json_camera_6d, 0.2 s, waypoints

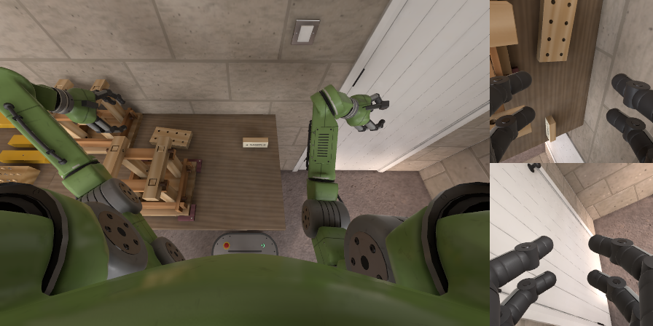R 442 -161 604, 88 0 48, -3 100 5, 30, tips 18 -23 147, 18 23 146, -18 23 147, -18 -23 146. L -431 -163 602, 19 -6 98, -3 -100 -6, 70, tips 18 43 147, 18 -43 147, -18 -43 147, -18 43 147. Base. Head 0 63. Camera 815, 0 -45 -89
{"right": {"position": [0.442, -0.161, 0.604], "rotation": [0.481, 0.061, -0.875, -0.029, 0.998, 0.053], "gripper": 0.030, "thumb": [0.018, -0.023, 0.147], "index": [0.018, 0.023, 0.146], "middle": [-0.018, 0.023, 0.147], "ring": [-0.018, -0.023, 0.146]}, "left": {"position": [-0.431, -0.163, 0.602], "rotation": [-0.981, 0.014, 0.193, -0.026, -0.998, -0.058], "gripper": 0.070, "thumb": [0.018, 0.043, 0.147], "index": [0.018, -0.043, 0.147], "middle": [-0.018, -0.043, 0.147], "ring": [-0.018, 0.043, 0.147]}, "base": [0.000, 0.000, 0.000], "head": [0.000, 1.100]}

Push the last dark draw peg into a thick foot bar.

{"right": {"position": [0.443, -0.161, 0.604], "rotation": [0.484, 0.065, -0.873, -0.035, 0.998, 0.055], "gripper": 0.031, "thumb": [0.018, -0.023, 0.147], "index": [0.018, 0.023, 0.147], "middle": [-0.018, 0.022, 0.146], "ring": [-0.018, -0.022, 0.146]}, "left": {"position": [-0.439, -0.161, 0.602], "rotation": [-0.969, 0.012, 0.246, -0.028, -0.998, -0.063], "gripper": 0.070, "thumb": [0.018, 0.043, 0.147], "index": [0.018, -0.044, 0.147], "middle": [-0.018, -0.043, 0.147], "ring": [-0.018, 0.042, 0.147]}, "base": [0.000, -0.001, 0.000], "head": [0.000, 1.100]}
